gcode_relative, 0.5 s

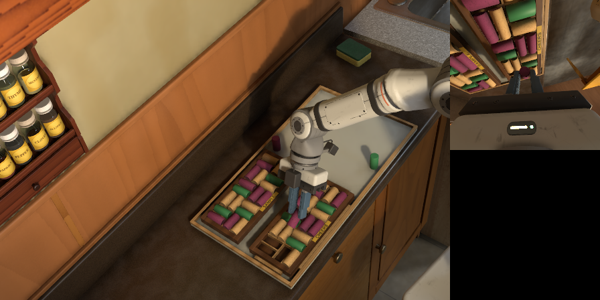R 442 231 1008, -18 43 -88, -98 -7 17, 21. Base. Camera -170 787 2174, 56 -36 -74, -66 -74 -14

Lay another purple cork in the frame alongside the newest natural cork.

G91 G1 X-13.8 Y54.4 Z-26.3 A16.5 B2.8 C0.3 S14.8
